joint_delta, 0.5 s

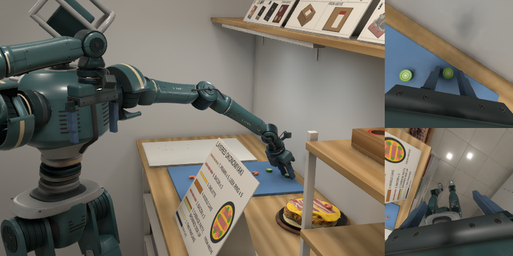R joints 127 43 -92 118 -55 97 -103, 323 -141 398, 0 0 -100, 0 -100 0, 110. L joints 67 74 -116 39 -76 31 -138, 343 815 28, 17 47 -87, 94 -34 -1, 42. Torso joints 486. Base. Camera 1221 -893 711, -60 76 -25, 78 62 0

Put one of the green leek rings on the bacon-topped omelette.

R500499500499500500500500 L495495503491508504491489 B500500500
